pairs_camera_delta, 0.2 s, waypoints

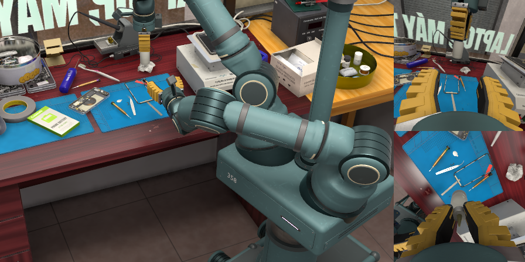R -167 -275 2096, -3 79 61, -6 -61 79, 13. L -103 -143 2016, -38 -58 72, 92 -21 32, 54. Camera 2053, 3 -79 -62

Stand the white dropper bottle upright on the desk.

R: position x=-21 y=-11 z=+45 rotation rx=+0.4 ry=-6.2 rz=-4.2 grip=-7 | L: position x=+6 y=+8 z=-10 rotation rx=+0.1 ry=+0.0 rz=+0.1 grip=-1
